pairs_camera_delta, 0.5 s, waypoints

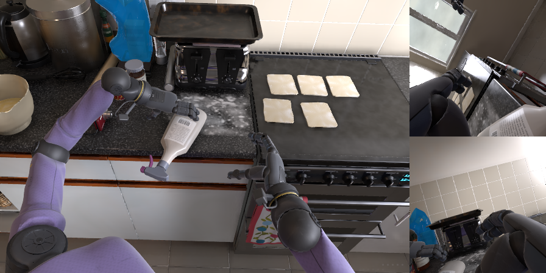R 89 45 654, -68 -18 71, 53 -79 31, 83, tips 17 -11 104, 26 92 107, 7 92 107. L -93 -55 860, 19 39 90, -98 1 20, 83, tips 17 31 90, 26 -113 92, 7 -113 92. Camera 747, 2 -66 -75

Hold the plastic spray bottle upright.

R: rotation rx=+0.0 ry=+0.1 rz=+0.1 thumb thumb_x=+0 thumb_y=+0 thumb_z=+0 | L: position x=-1 y=+18 z=+6 rotation rx=+13.1 ry=+3.4 rz=+12.5 thumb thumb_x=-1 thumb_y=+0 thumb_z=+1 index index_x=+0 index_y=+0 index_z=+1 middle middle_x=+0 middle_y=+1 middle_z=+1
